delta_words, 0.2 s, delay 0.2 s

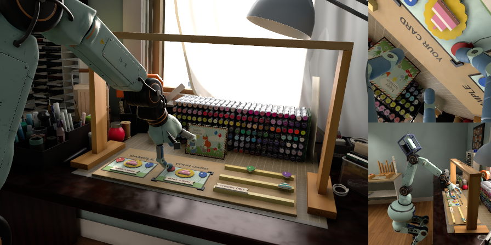R -6 348 885, 36 81 47, -93 30 20, 79, tips 0 -47 147, 42 24 147, -41 24 146. Base. Camera 408, 1 28 96, 100 -4 0

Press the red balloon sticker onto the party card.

R down 14 ccw 1 close 1t500500499i499499500m500500500 B500500500
